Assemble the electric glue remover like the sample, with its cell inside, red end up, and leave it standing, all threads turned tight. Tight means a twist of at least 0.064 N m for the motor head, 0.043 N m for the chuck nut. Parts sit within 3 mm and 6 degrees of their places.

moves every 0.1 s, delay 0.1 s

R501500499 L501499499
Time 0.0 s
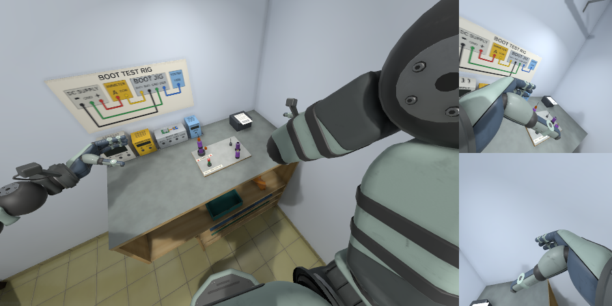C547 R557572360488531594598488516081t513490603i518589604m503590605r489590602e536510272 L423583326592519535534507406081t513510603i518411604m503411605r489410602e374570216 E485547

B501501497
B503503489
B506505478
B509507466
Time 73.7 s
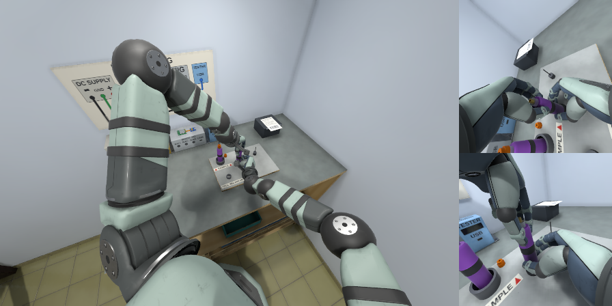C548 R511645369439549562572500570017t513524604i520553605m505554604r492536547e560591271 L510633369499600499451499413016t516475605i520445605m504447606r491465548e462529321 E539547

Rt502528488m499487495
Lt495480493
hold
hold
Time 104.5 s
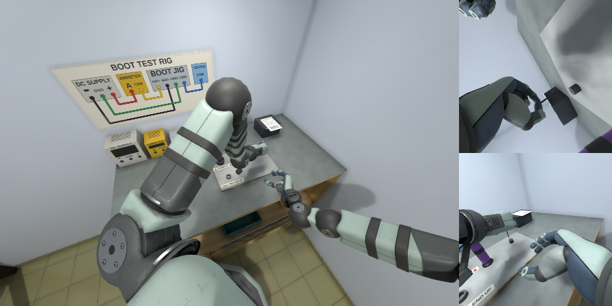C548 R541635338439550562572500570040t513513604i520565605m505566605r492534555e597573252 L533633378503540592400499503000t514468590i516457592m505463558r491466551e500542318 E539547

R497500502 L493484479501515499500m500499498r500499498e490506512
R493501506 L489483483501517499500e475504521
R485504514 L486482488502518499500e463500524
R476506523 L484480491502518498500e457495521
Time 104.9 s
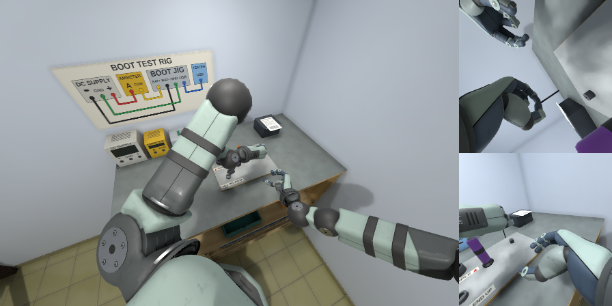C548 R540635339439550562572500570040t513513604i520565605m505566605r492534555e595574253 L531626369523539589403500525000t514468591i517457592m505462555r491465549e497543320 E539547

R468507531501501499500 L480479493502519498500e452491516
R463509536 L476477497502519499500e448488510
R462508537 L472476502502518499500e444487505
R462506536 L468474507502518499500e439489501
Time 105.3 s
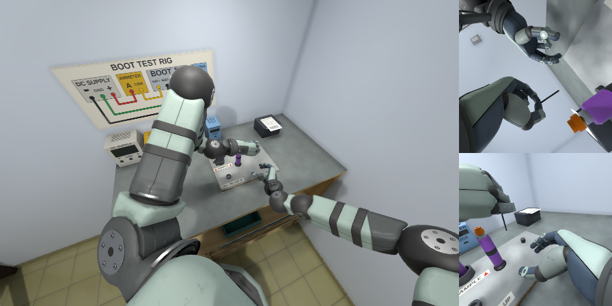C548 R528639351440550563572499569040t513513604i520565605m505566605r492534555e583580262 L524617366547536581413501550000t514468591i517457592m505462555r491465549e477539327 E539547

R469507530 L469479508501517499500e444496500
R476509523 L475486507501514500500e456503501
R484509517 L485496504501510500500e471508503
R489508511 L495505501e483511505
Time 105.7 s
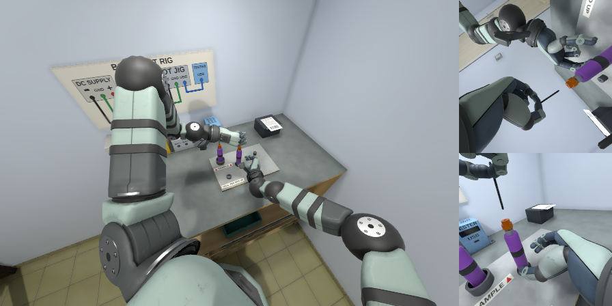C548 R514643365440550563572500569040t513513604i520565605m505566605r492534555e567588269 L513608369565533568427500569000t514468590i517457592m505462555r491465549e455537327 E539547

R494505506e487513501 L500507499e492509504
L500503498e497505502
R500499499 L500500498t501497499i500505497e499502501
hold
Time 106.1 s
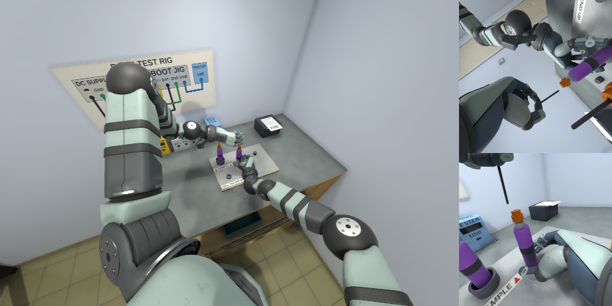C548 R511645368440550563572500569040t513513604i520565605m505566605r492534555e561592270 L511610369568533566431500572000t514468591i516457592m505462555r491465549e450539327 E539547

hold
hold
hold
R500499498
